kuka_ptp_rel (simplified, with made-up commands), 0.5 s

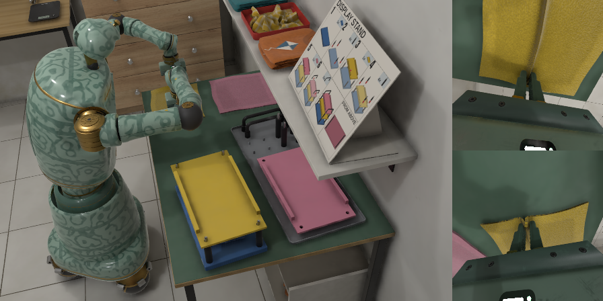R joints 110 6 -96 103 -119 88 -18, 457 78 17, 1 18 -98, -100 2 -1, 10. L joints 97 73 -82 126 118 -96 -9, 460 283 17, 1 -17 -99, -100 0 -1, 7. Torso joints 124. Base. Camera 367 -1514 1237, 12 73 -67, 97 -22 -7

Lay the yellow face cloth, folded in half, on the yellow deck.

R: PTP_REL {A1 0.16, A2 -0.31, A3 -0.11, A4 -0.31, A5 0.08, A6 0.22, A7 -0.14}
R: GRIP(5.0)
L: PTP_REL {A1 0.10, A2 -0.15, A3 -0.08, A4 -0.25, A5 0.18, A6 -0.36, A7 0.10}
L: GRIP(7.6)
